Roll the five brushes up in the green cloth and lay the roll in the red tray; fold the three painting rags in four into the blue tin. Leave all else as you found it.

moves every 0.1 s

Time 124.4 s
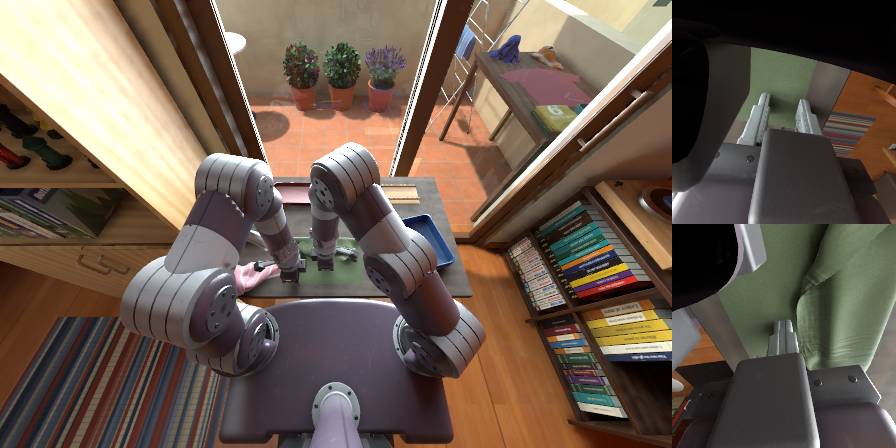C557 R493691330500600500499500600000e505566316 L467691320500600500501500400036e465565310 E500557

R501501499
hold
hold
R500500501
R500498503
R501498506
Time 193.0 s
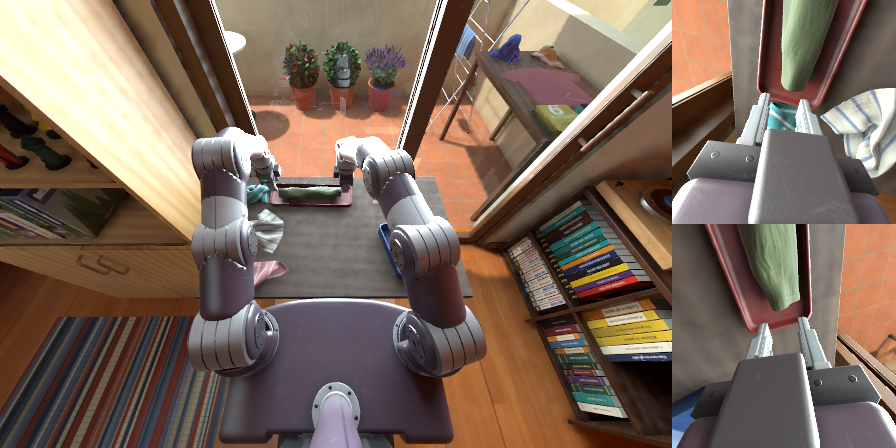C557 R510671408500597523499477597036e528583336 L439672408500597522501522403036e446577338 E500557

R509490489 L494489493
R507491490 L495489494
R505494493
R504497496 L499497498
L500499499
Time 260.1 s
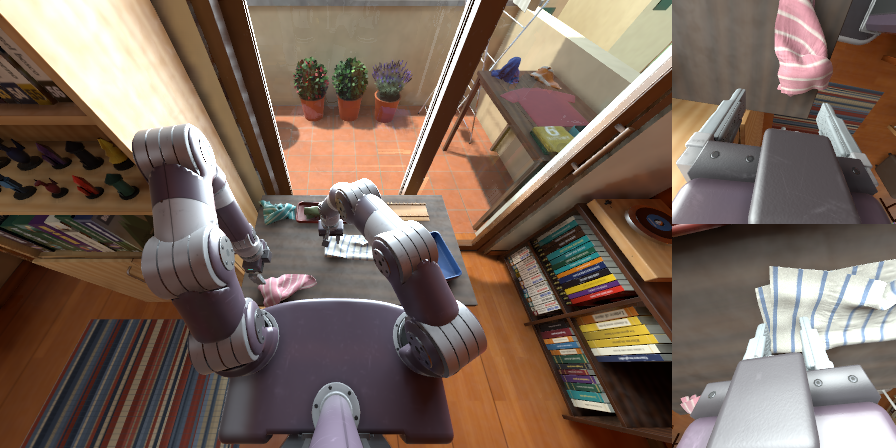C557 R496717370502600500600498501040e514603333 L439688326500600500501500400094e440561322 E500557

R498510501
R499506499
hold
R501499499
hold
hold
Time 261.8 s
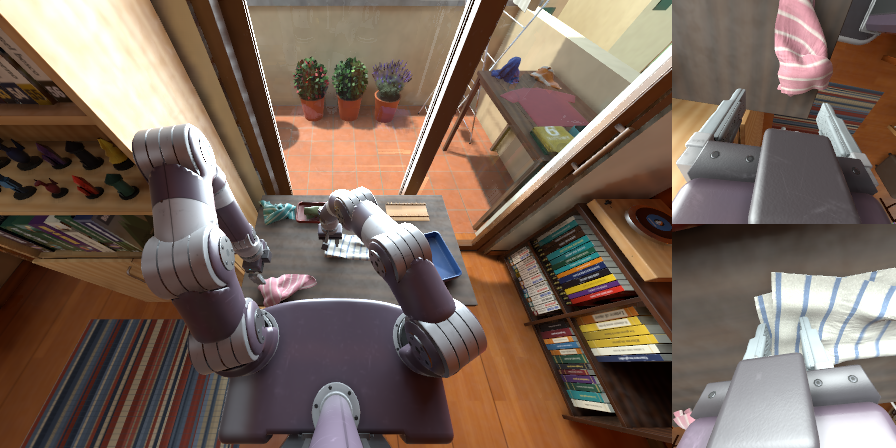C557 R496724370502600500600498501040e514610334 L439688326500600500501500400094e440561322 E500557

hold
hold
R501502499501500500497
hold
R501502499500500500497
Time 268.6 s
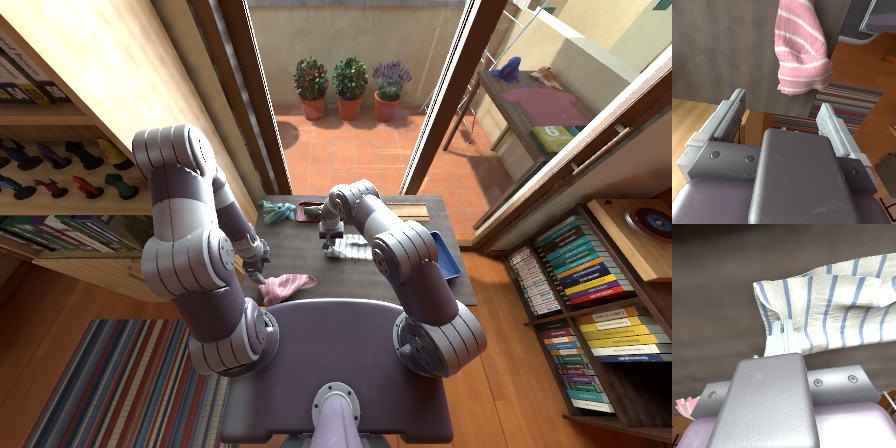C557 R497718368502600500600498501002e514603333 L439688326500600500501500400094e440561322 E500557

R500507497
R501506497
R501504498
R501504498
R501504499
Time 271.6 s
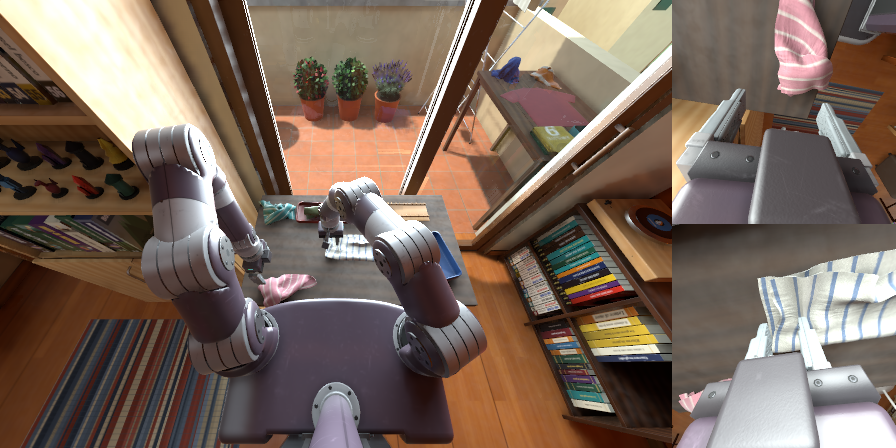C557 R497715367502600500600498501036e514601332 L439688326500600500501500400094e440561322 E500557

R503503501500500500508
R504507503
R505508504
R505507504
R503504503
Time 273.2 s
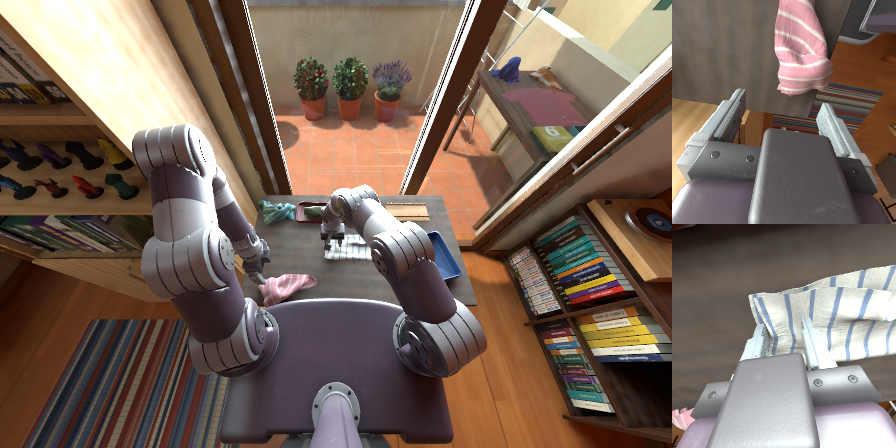C557 R498723370502600500600498501045e515609334 L439688326500600500501500400094e440561322 E500557

R501502499
R501502499
hold
hold
hold
hold
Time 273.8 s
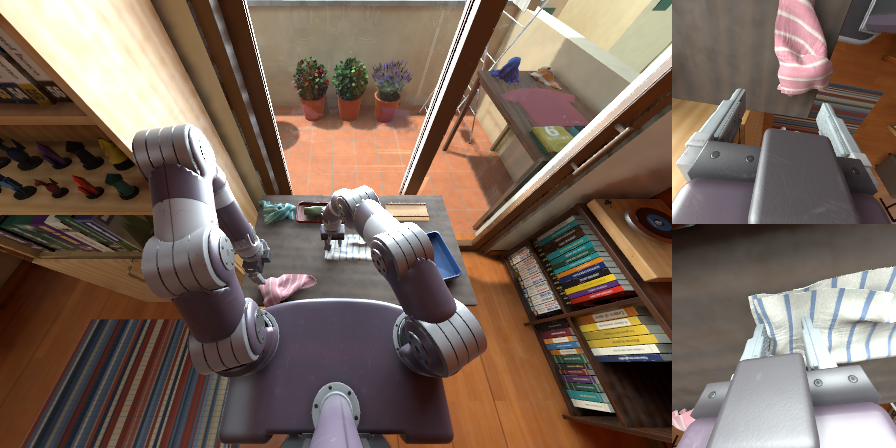C557 R498724370502600500600498501044e515610334 L439688326500600500501500400094e440561322 E500557

R504501499500500500497
R507501499
R508501499500500500497
R508501498
R509501498500500499497
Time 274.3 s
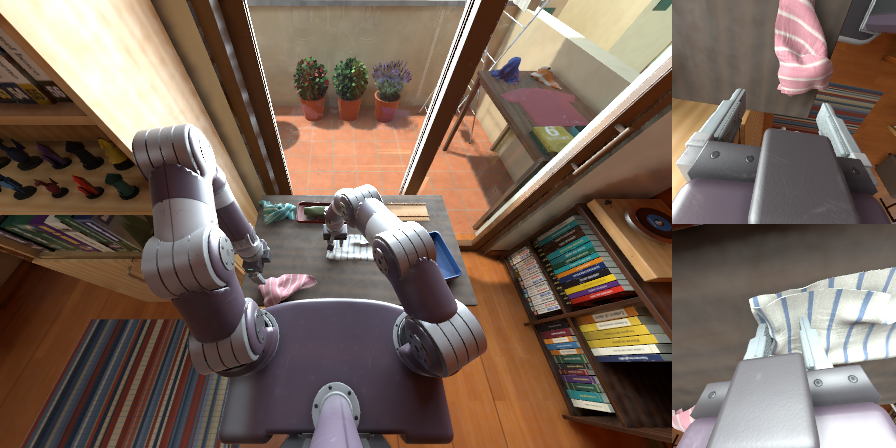C557 R501724370501600500600499501036e517609335 L439688326500600500501500400094e440561322 E500557

R509501498
R508501498500500500497
R508501498
R506501499500500499497
hold
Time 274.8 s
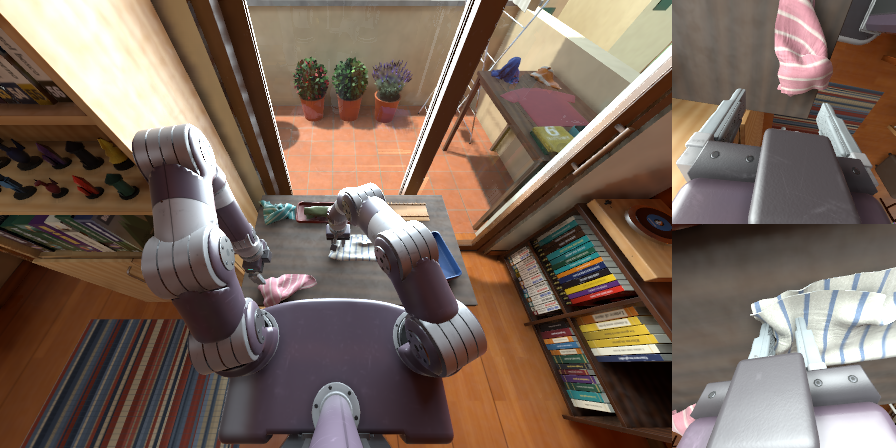C557 R503724370502600500600498501030e518608335 L439688326500600500501500400094e440561322 E500557

R502501499500500500497
hold
R502501499500500500497
hold
R501501498500500500497
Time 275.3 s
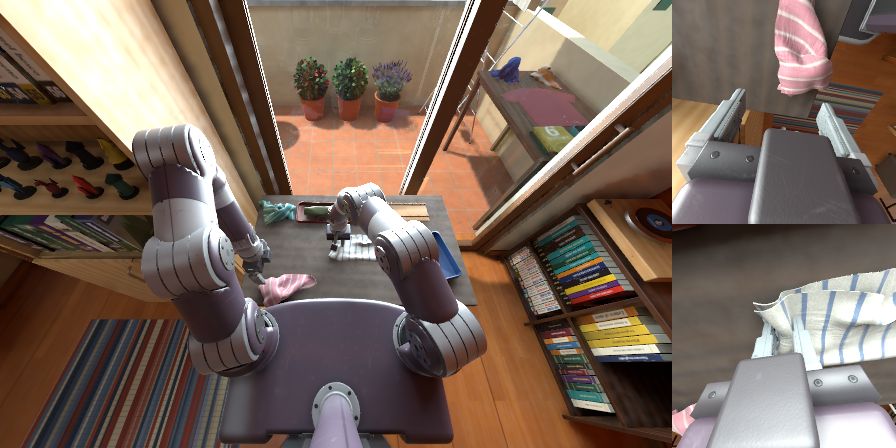C557 R504724370501600500600499501022e518608335 L439688326500600500501500400094e440561322 E500557

hold
R501501498500500499497
hold
R501501499499500500497
hold
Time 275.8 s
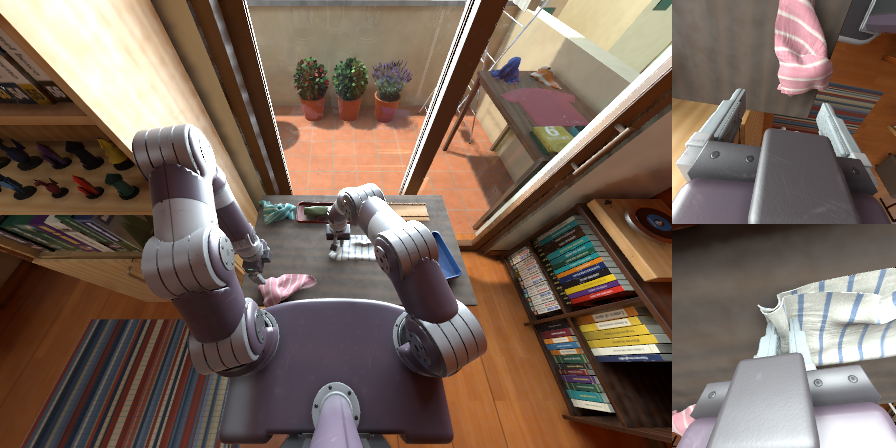C557 R504724370502600500600498501016e518608335 L439688326500600500501500400094e440561322 E500557

R501501499500500500497
hold
R501501499500500500497
R501501499500500500495
hold
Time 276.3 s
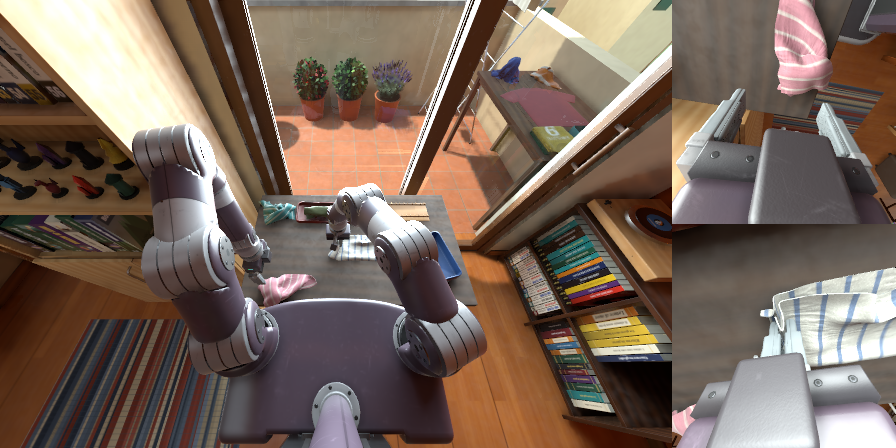C557 R504724370502600500600498501008e518608335 L439688326500600500501500400094e440561322 E500557

R502501498500500500497
hold
R501501498500500500497
hold
hold
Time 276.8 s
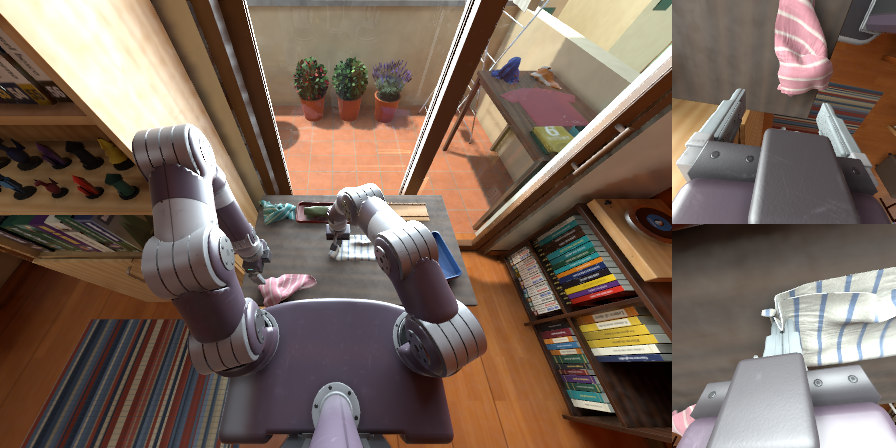C557 R503724370502600500600498501004e518608335 L439688326500600500501500400094e440561322 E500557

R502498499500500500504
R502496499
R501493499
R500492499
R501492499
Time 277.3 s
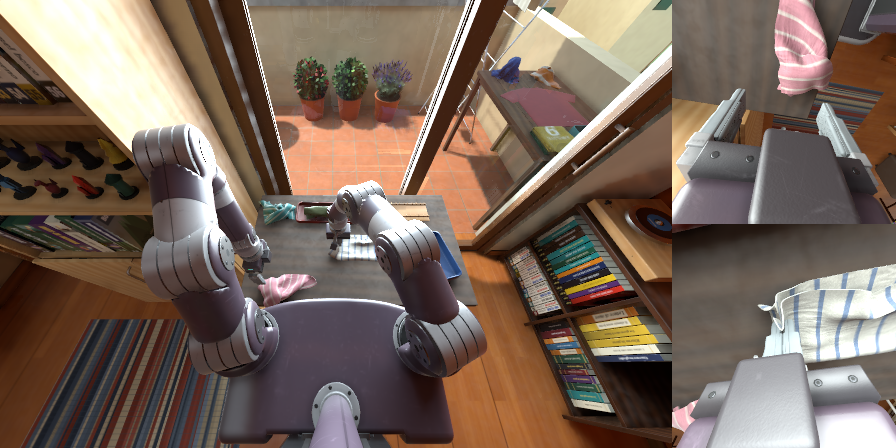C557 R504722370502600500600498501004e518606335 L439688326500600500501500400094e440561322 E500557

R501492499
R501490499
R501489499
R502488499
R502488498
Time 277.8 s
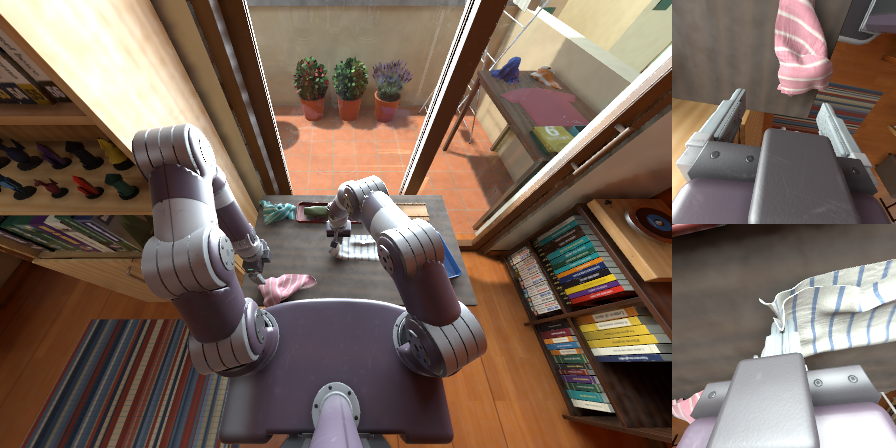C557 R504716369502600500600498501004e519601334 L439688326500600500501500400094e440561322 E500557

hold
R501497499
hold
R501499499
hold
R501497499
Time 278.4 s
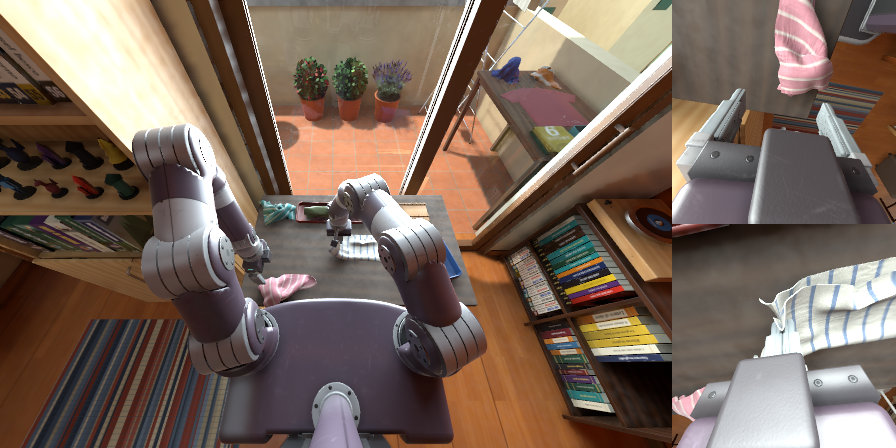C557 R504715369502600500600498501004e519600334 L439688326500600500501500400094e440561322 E500557

R505488498
R509478497500499501500
R511473497500498501500
R511473497499498501500
R511473497499498500500
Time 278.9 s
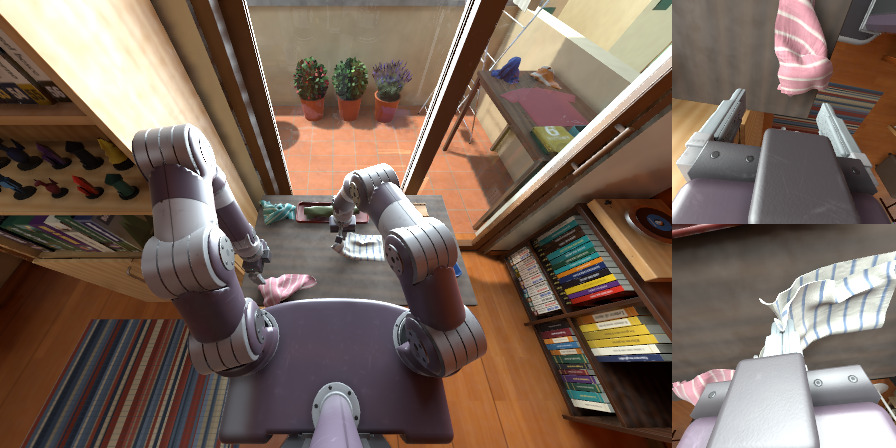C557 R508705369501600500600499503004e522590333 L439688326500600500501500400094e440561322 E500557

R511473497500498500500
R511473497500498500500
R513474496499498500500
R515476496499498500500
R516478496500498501500
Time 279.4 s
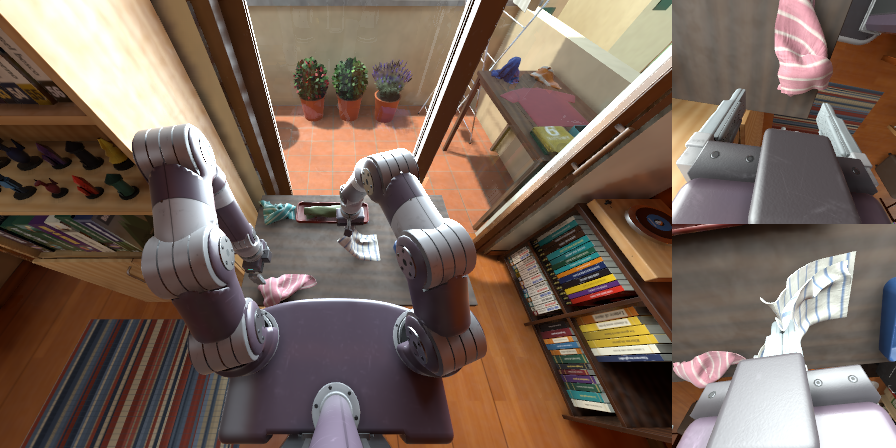C557 R514692367500600500600500507004e527577329 L439688326500600500501500400094e440561322 E500557

R518479496500498500500
R519480496500498500500
R520481496500498500500
R519481495500497500500
R519480495
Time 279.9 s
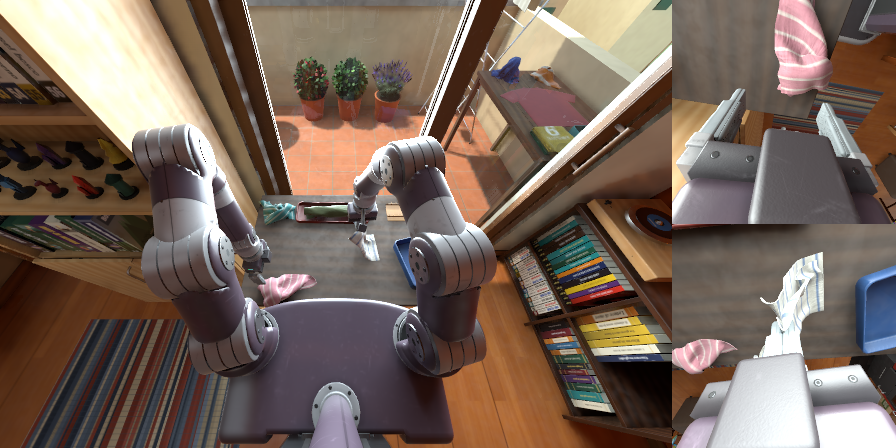C557 R524682365500600500599500511004e534568325 L439688326500600500501500400094e440561322 E500557

R519480496499498499500
R519481496499497500500
R518482496500497500500
R518484495500497500500
R517485495500497499500
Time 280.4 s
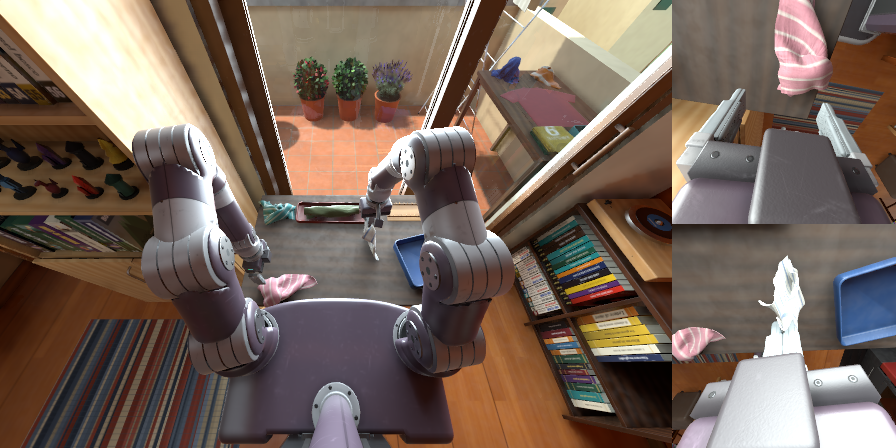C557 R534672364500600500599500515004e541560321 L439688326500600500501500400094e440561322 E500557

R516487495500497500500
R516488495500497500500
R515489495500497500500
R513489497
R509493497500498500500
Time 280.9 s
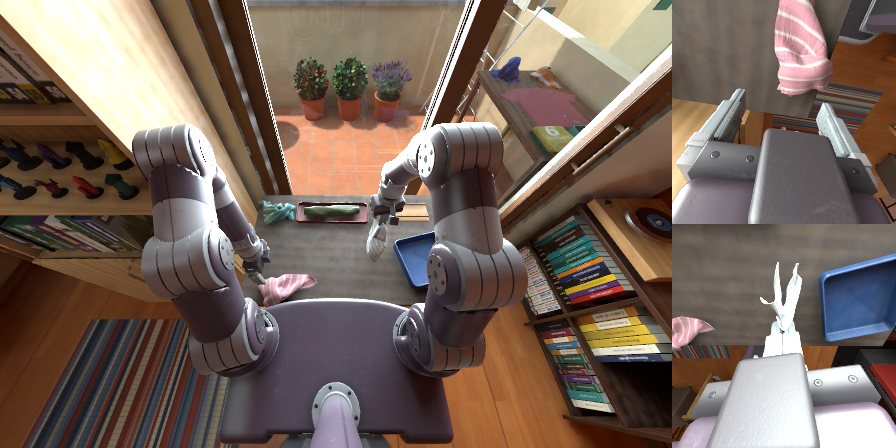C557 R541666362500600500598500520004e545556317 L439688326500600500501500400094e440561322 E500557

R505496498
R502498498
hold
hold
hold
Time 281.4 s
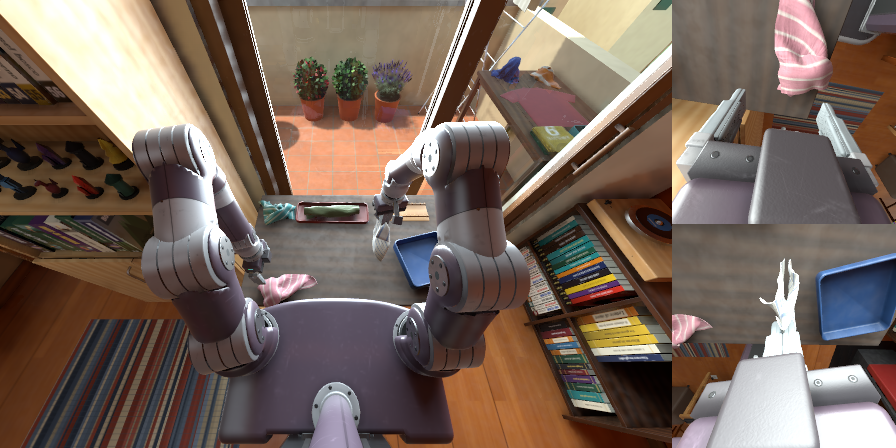C557 R543665361500600500598500521004e546555316 L439688326500600500501500400094e440561322 E500557

hold
hold
hold
hold
hold
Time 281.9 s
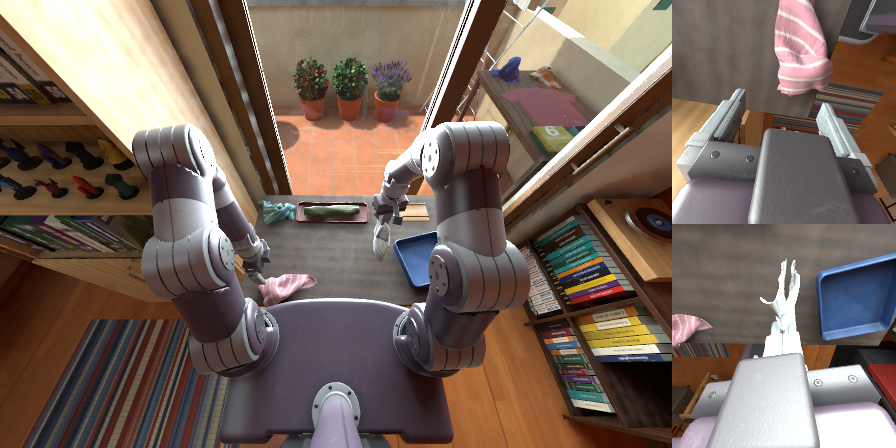C557 R543665361500600500598500521004e546555316 L439688326500600500501500400094e440561322 E500557

hold
hold
hold
hold
hold
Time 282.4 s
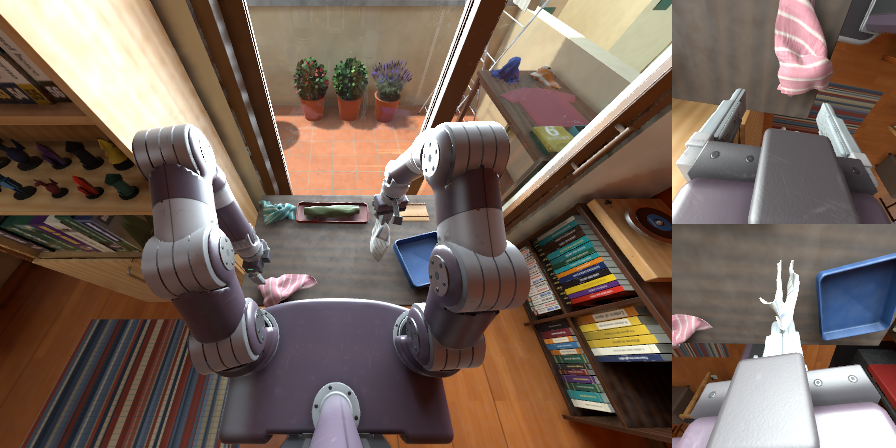C557 R543665361500600500598500521004e546555316 L439688326500600500501500400094e440561322 E500557

hold
hold
hold
hold
hold
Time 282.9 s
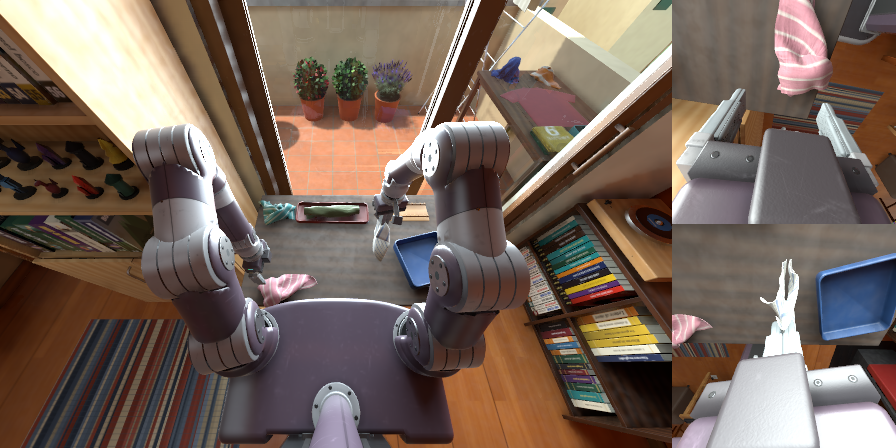C557 R543665361500600500598500521004e546555316 L439688326500600500501500400094e440561322 E500557

hold
hold
hold
hold
hold
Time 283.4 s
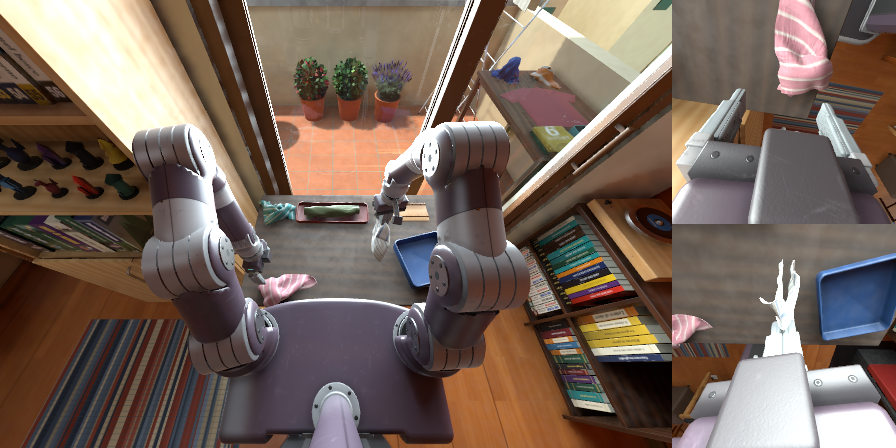C557 R543665361500600500598500521004e546555316 L439688326500600500501500400094e440561322 E500557

hold
hold
hold
hold
hold
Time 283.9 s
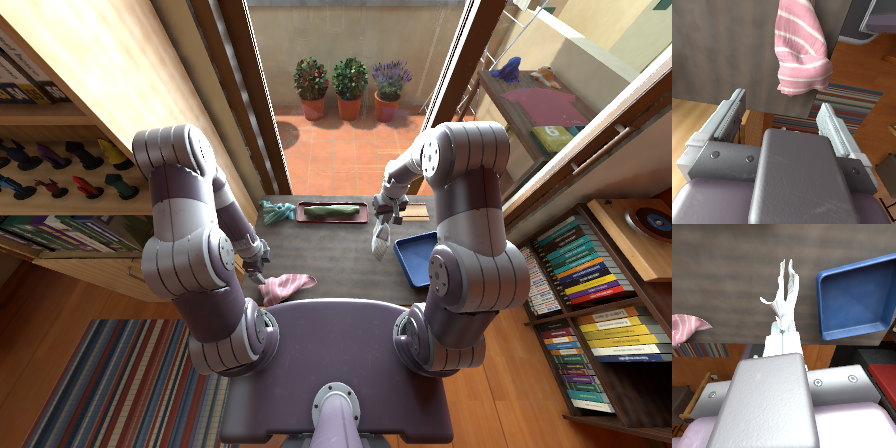C557 R543665361500600500598500521004e546555316 L439688326500600500501500400094e440561322 E500557

hold
hold
hold
hold
R509498493
R517497487500499500500
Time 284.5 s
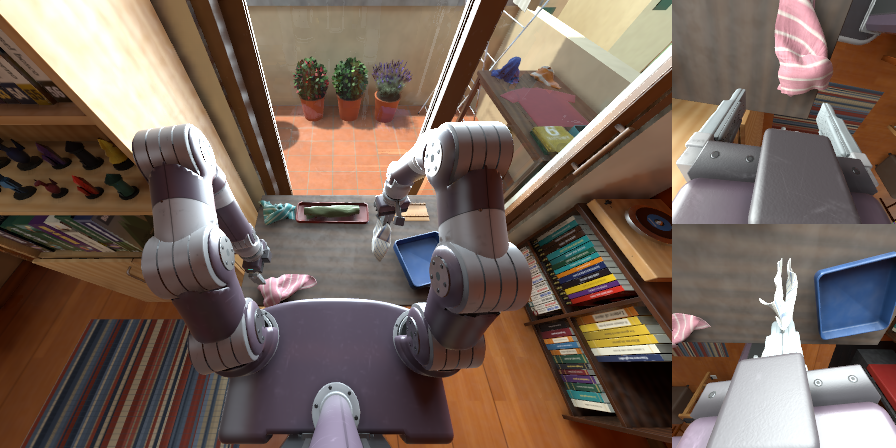C557 R545665360500600500598500521004e547555315 L439688326500600500501500400094e440561322 E500557

R521496483
R521496483500499499500
R521497484
R521497484499499500500
R521497484499499500500
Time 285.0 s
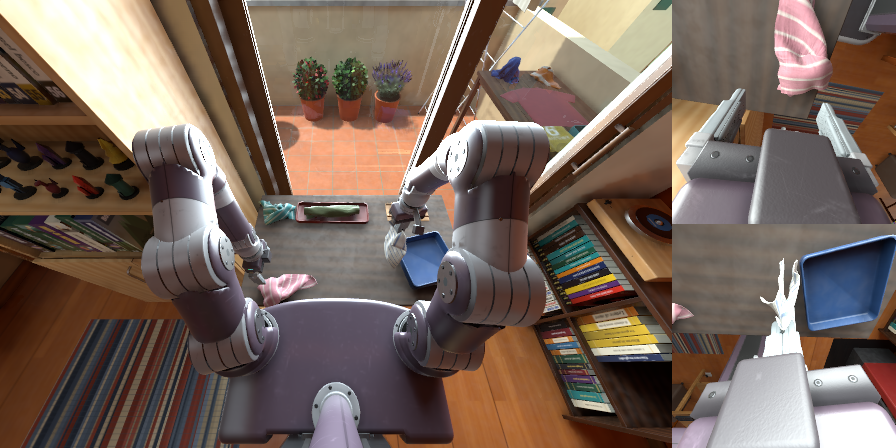C557 R556664352499600500597501523004e552551311 L439688326500600500501500400094e440561322 E500557

R521497484
R520498484500499499500
R519499487
R518501490500499500500
R517503494
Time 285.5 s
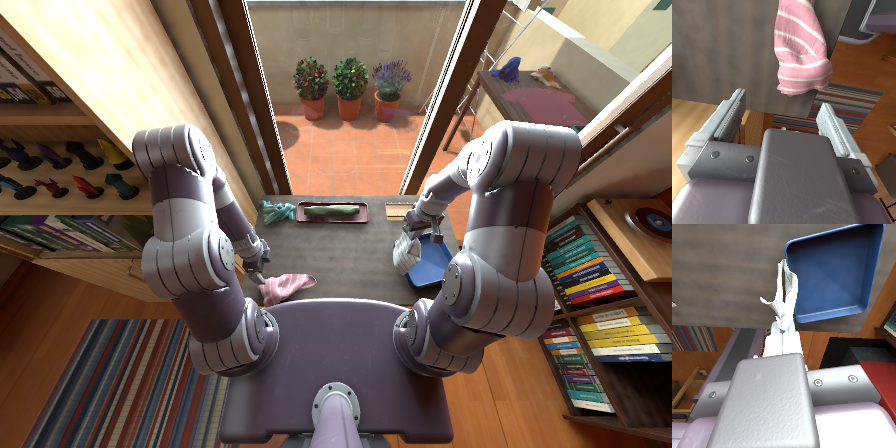C557 R566664346500600500597500524004e557549307 L439688326500600500501500400094e440561322 E500557

R516505496
R516507498
R516507498
R516506499
R514506498
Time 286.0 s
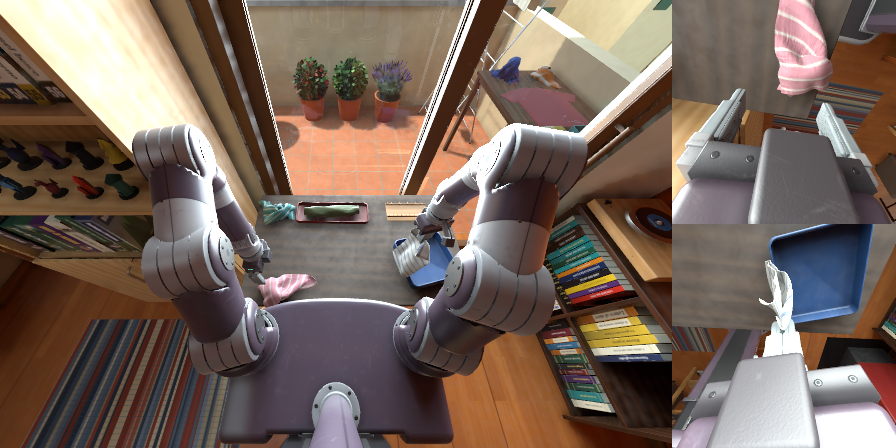C557 R574667345500600500597500525004e562552308 L439688326500600500501500400094e440561322 E500557

R513507498
R512508500
R510508501
R508509500
R507509500
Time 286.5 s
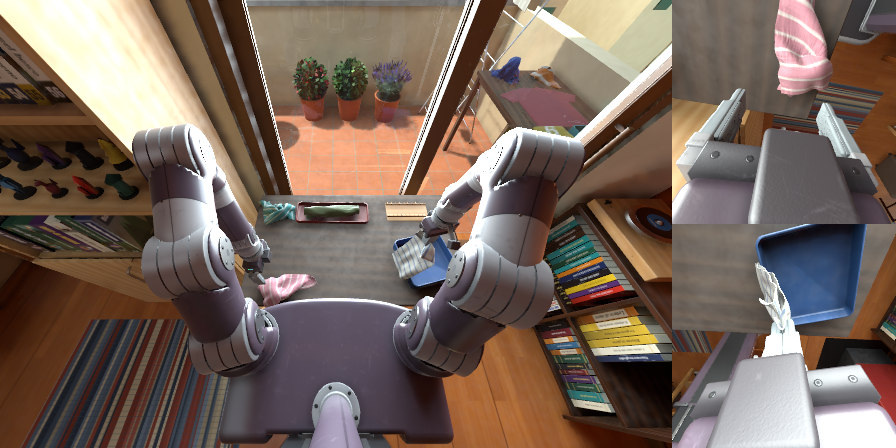C557 R580672345500600500597500525004e566555311 L439688326500600500501500400094e440561322 E500557

R507509500
R507509501
R508509501
R510510502
R511510502
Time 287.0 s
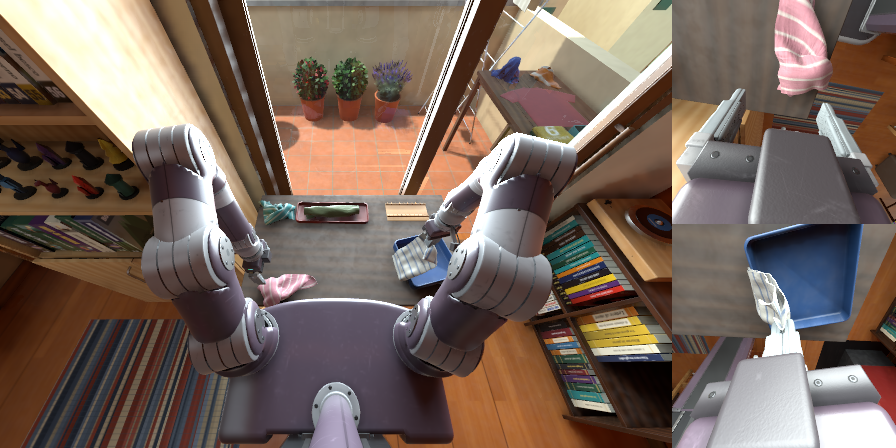C557 R584678347500600500597500525004e570560314 L439688326500600500501500400094e440561322 E500557

R511510502
R511510501
R511510502
R511510502
R512510502
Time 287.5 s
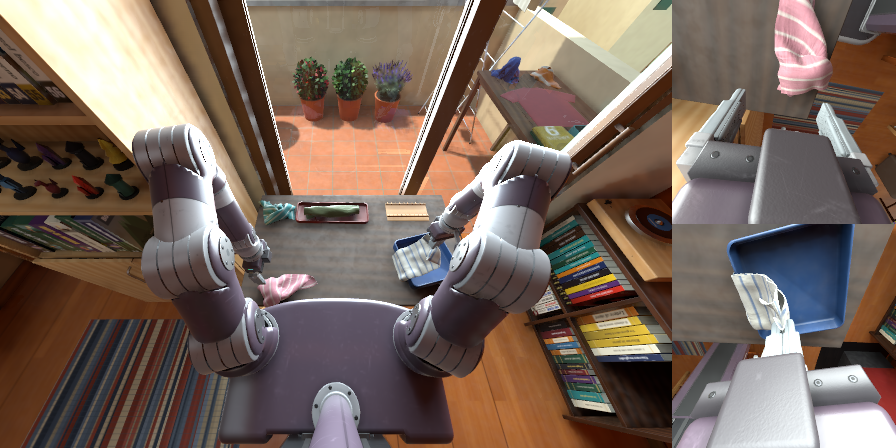C557 R590684348500600500597500525004e575565317 L439688326500600500501500400094e440561322 E500557

R512510502
R511510502
R511510502
R512510502
R512510502
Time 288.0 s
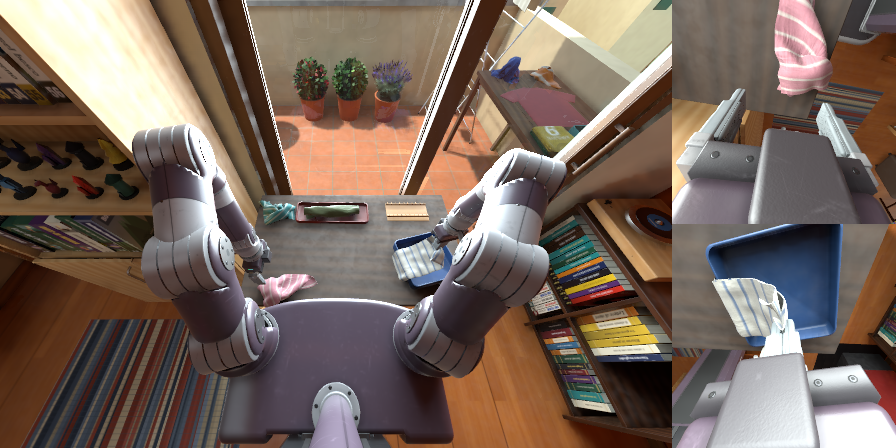C557 R597690350500600500597500525004e579571320 L439688326500600500501500400094e440561322 E500557

R512510502
R512509502
R511509502
R511510502
R511510502
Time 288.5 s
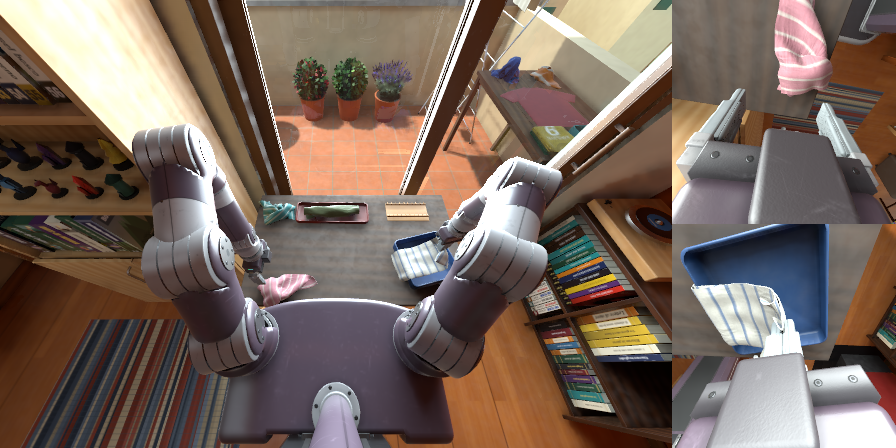C557 R603695351500600500597500525004e584577322 L439688326500600500501500400094e440561322 E500557

R510509502
R510509501
R511509502
R511509502
R509508502
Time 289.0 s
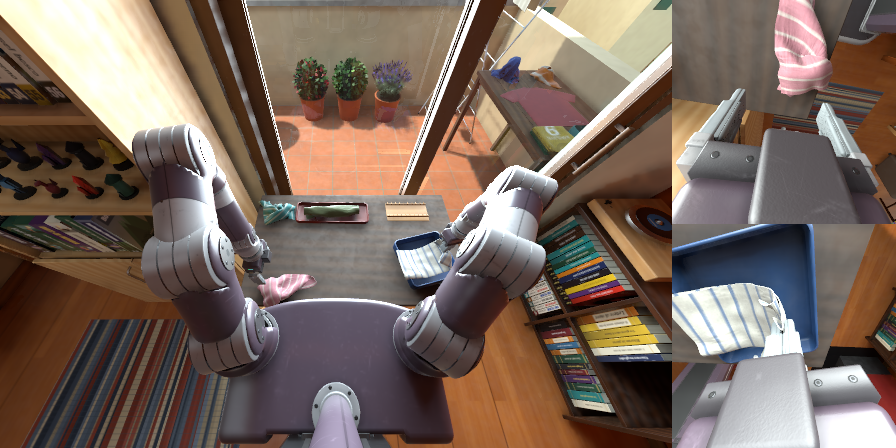C557 R609701353500600500597500525004e588583323 L439688326500600500501500400094e440561322 E500557

R508507501
R506505500
R503502500
hold
R499499499
hold
